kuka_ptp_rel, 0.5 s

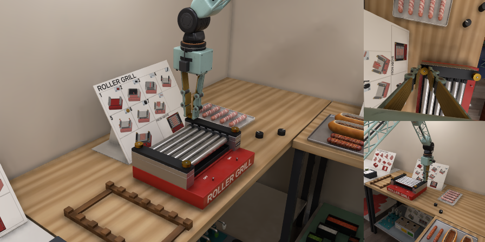R joints 0 49 86 0 45 91, 913 5 144, 0 0 -100, -100 2 0, 25. Torso joints 178. Base. Camera 195 1043 688, 54 -73 -42, -80 -60 1

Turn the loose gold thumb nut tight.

PTP_REL {A1 0.00, A2 0.02, A3 -0.04, A4 0.00, A5 0.08, A6 44.61}
GRIP(0.0)
